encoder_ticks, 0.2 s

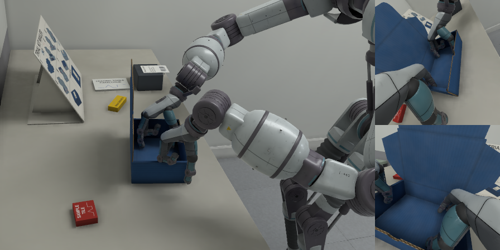R joints 71 32 -79 101 27 -55 83, 697 60 21, -1 38 -92, 100 3 0, 51, tips 25 9 153, 24 106 154, 9 54 92. L joints 40 40 -23 107 48 -78 -22, 659 266 59, 4 21 -98, -66 74 13, 51, tips 21 -9 153, 22 -107 155, 9 -54 92. Torso joints 510. Base. Camera 819 1204 772, -16 -85 -50, -99 13 10
2853,2414,1155,3193,2352,1426,2994,51,25,9,153,24,106,154,9,54,92,2499,2502,1792,3268,2596,1166,1799,51,21,-9,153,22,-107,155,9,-54,92,510,0,0,2048

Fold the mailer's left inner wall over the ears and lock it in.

2849,2404,1147,3168,2356,1428,2990,49,21,11,153,21,105,155,9,54,91,2513,2496,1778,3247,2589,1150,1797,48,21,-10,153,20,-100,155,8,-56,95,507,0,0,2048
